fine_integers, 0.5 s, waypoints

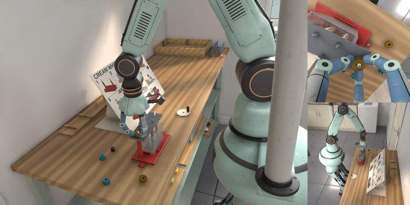R 345 93 947, 0 0 -100, 4 100 0, 21, tips 0 -18 146, 16 9 146, -17 10 146. Base. Camera 4 651 1421, 38 -79 -49, -91 -40 -7
34515,9347,94677,-559,-31379,-1,2100,0,-1768,14640,1595,907,14649,-1675,993,14638,0,0,0

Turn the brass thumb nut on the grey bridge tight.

34575,9305,94693,-16885,-26454,-3,607,0,-282,13954,-409,-189,13451,150,-216,13571,0,0,0
